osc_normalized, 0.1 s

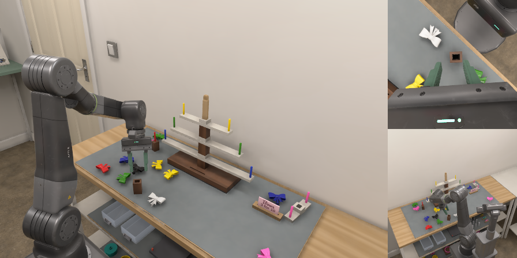R 411 20 110, -24 -27 -93, -74 68 -1, 44. Base. Camera -161 -703 773, 69 55 -48, 63 -78 2

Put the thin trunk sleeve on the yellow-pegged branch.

[-0.013, 0.004, -0.034, 0.000, 0.000, 0.000, 0.20, 0.000, 0.000, 0.000]
